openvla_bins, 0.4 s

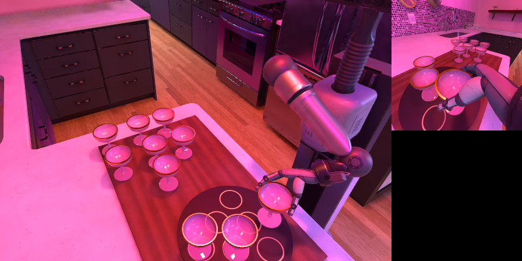R 201 175 664, -51 86 8, -69 -46 56, 80, tips 13 -4 105, 18 91 102, 3 86 105, -10 85 102. Base. Camera 1623, 0 -77 -63

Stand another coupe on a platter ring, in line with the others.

137 155 109 128 122 123 205 128 128 128 128 128 128 128 128 128 128 128 128 128 128 128
